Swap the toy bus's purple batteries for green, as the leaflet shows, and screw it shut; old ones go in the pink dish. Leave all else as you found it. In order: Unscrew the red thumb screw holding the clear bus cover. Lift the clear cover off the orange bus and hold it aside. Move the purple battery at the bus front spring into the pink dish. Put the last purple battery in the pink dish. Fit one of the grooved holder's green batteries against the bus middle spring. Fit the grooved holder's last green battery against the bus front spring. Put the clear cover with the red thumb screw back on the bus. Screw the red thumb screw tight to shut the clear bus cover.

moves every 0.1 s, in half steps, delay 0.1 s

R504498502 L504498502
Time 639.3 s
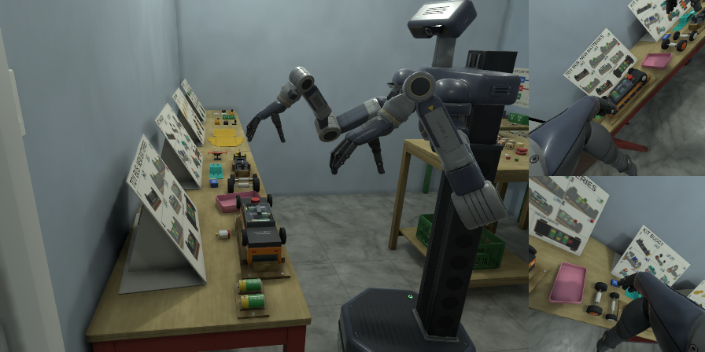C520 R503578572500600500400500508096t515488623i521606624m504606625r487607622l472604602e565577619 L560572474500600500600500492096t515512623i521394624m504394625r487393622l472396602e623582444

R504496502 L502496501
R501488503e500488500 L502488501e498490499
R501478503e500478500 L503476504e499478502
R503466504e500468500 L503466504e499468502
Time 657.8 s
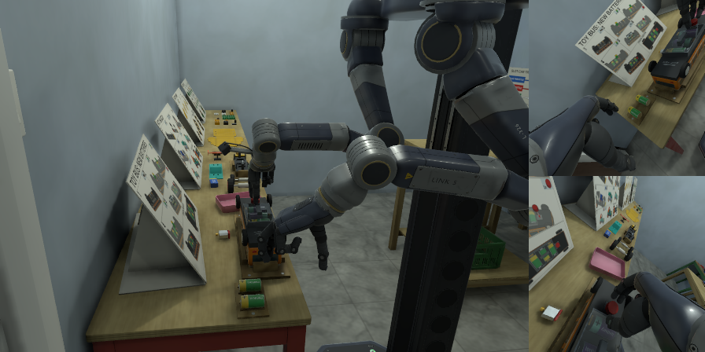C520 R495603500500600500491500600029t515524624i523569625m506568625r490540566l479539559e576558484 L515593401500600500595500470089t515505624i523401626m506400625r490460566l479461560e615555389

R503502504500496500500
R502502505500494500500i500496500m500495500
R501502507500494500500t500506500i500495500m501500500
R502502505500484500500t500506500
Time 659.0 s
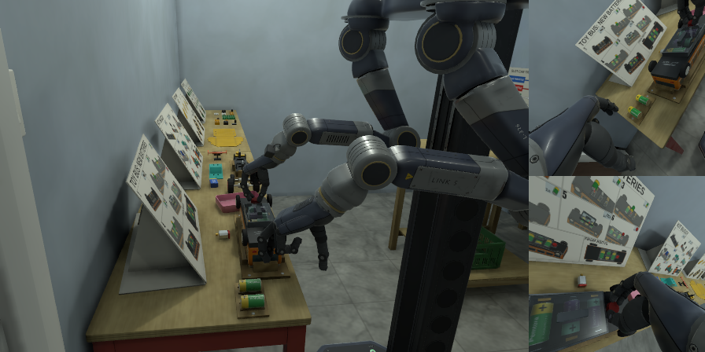C520 R495604500501600499407501538015t517532624i524561625m506564625r490540563l479540557e596563506 L515593401500600501595500470089t515505624i523401626m506400625r490460566l479461560e615555389

R501502507502404501500
R501502507499402502500i500497499r500501498l500501498
R499502506499400502500
R498502504499396502500
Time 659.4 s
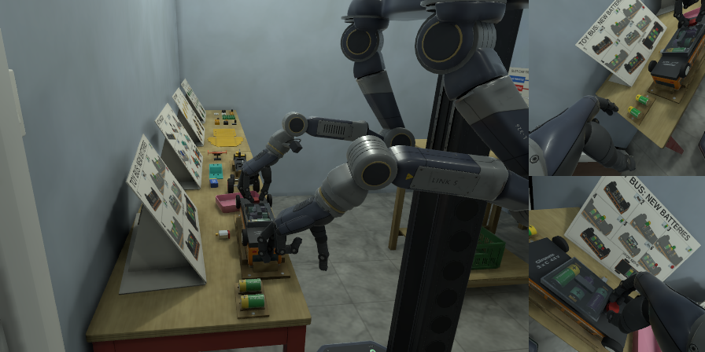C520 R496604500501600500405501467016t517532624i524561625m506564625r490540561l479540555e595565516 L515593401500600500595500470089t515505624i523401626m506400625r490460566l479461560e615555389

R498502504500392500500
R498502504500390500500
R496502503499390502500
R496502503500390500500e391504545
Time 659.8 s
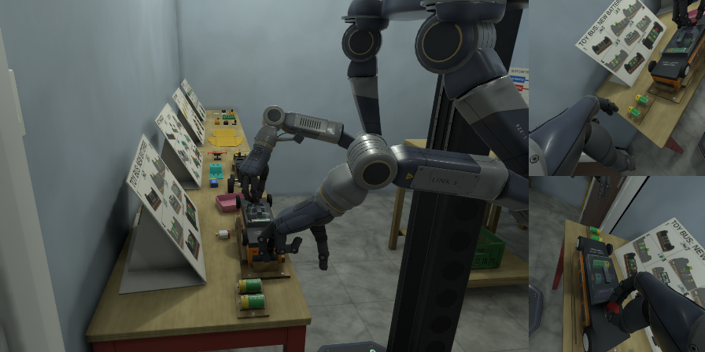C520 R496604500500600501457501410016t516532624i524560625m506564625r490541560l478541554e577571523 L515593401500600500595500470089t515505624i523401626m506400625r490460566l479461560e615555389

R497502501500390500500
R496502503498390499500
R497500501498392499500t496508498
R498500499500404500500e416476535
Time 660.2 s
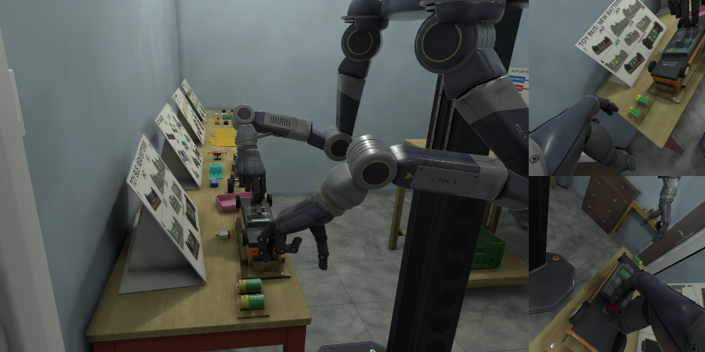C520 R496604501500600500536500407016t516531624i524560625m506563625r490541560l478541554e554570532 L515593401500600500595500470089t515505624i523401626m506400625r490460566l479461560e615555389

R497500496499418502500e424468550
R499500497497424501500e424458559
R501502498498414499500e412444557
R501502498500400500500e401432543
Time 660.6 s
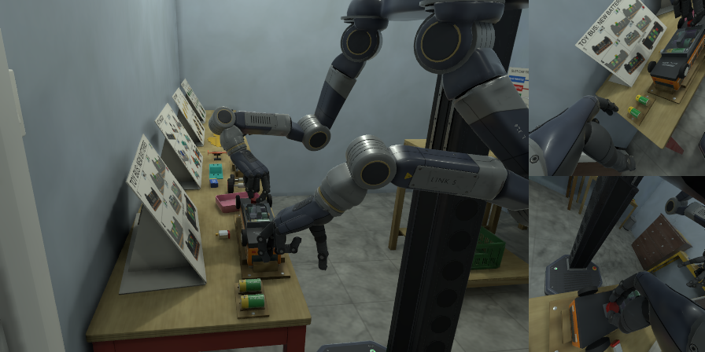C520 R495603501500600500585500448016t516532624i524561625m507564625r490541560l478541554e537563542 L515593402500600500595500470089t515505624i523401626m506400625r490460566l479461560e615555389

R501502498500392500500e404426522
R501502498498390499500e411424503
R504502497498390499500e413414495
R504502497500390500500e413402486
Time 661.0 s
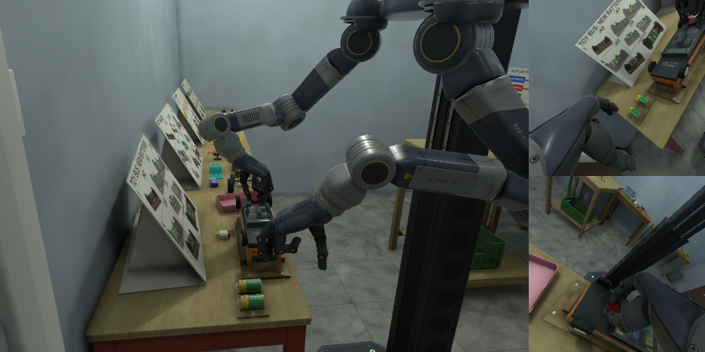C520 R495603501500600500595500532016t515532624i524560625m506564625r490541560l478541554e513543548 L515593401500600500595500470089t515505624i523401626m506400625r490460566l479461560e615555389

R504502497500390500500e417392473
R505502498499394497500e427388462
R506502501500430496500t499507498e457426470
hold
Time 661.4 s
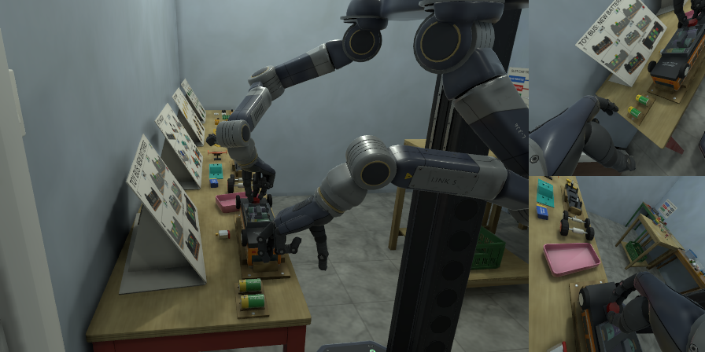C520 R494603500499600500552501586016t514531624i524560625m506564625r490541560l478541554e500525543 L515593401500600500595500470089t515505624i523401626m506400625r490460566l479461560e616555389

hold
hold
R501500503500500500500
hold
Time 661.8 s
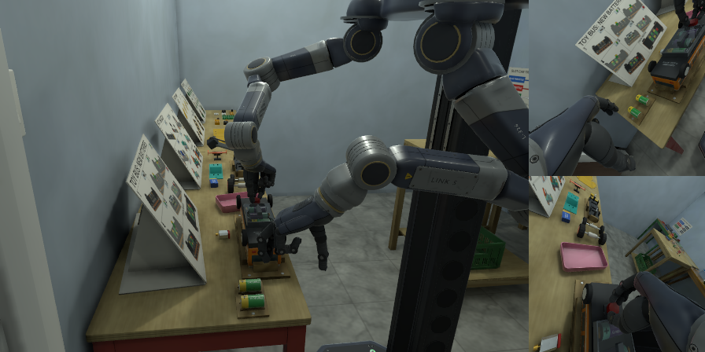C520 R495603501500600500542500591016t514531624i524559625m506564625r490541560l478541554e499522542 L515593401500600500595500470089t515505624i523401626m506400625r490460566l479461560e616555389

hold
R504500502t501508498i499499500
R501500503
hold
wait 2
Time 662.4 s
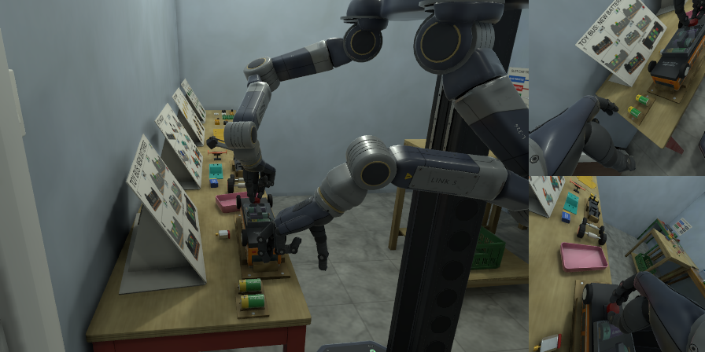C520 R495603501500600500542500591016t514531624i523559625m506564625r490541560l478541554e499522542 L515593401500600500595500470089t515505624i523401626m506400625r490460566l479461560e616555389

R504500502500502500500t501506499m500497499
R504502500500508500500t500502500i500499500m500499500e495490496
R504498500500524500500t500499500i500501500m500501500e493482496
R504492500498544499500t500498500i500503500m500502500
R504492500498574499500t500497500i500504500m500504500
